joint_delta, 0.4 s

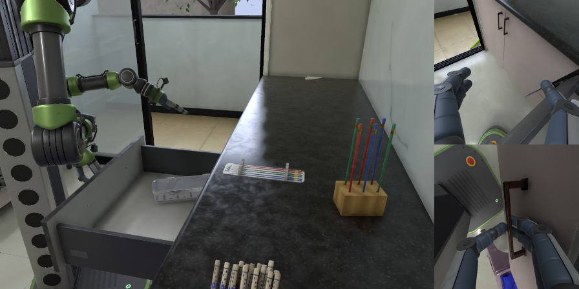R joints -91 -34 117 18 -76 113, 89 -67 84, 31 -16 -94, 84 -41 35, 0, tips 0 -7 142, 12 8 147, -12 8 147. L joints -4 -36 132 27 -40 88, 419 219 253, 69 32 -64, 42 -91 0, 119, tips 0 68 146, 12 -67 147, -12 -67 147. Torso joints 603. Base. Camera 299 -1199 727, 19 89 -42, 98 -21 -1

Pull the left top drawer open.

R504497509505497497562t500465503i500534497m500537496 L500500499500501500501t500500500i500500500m500500500 B500500500
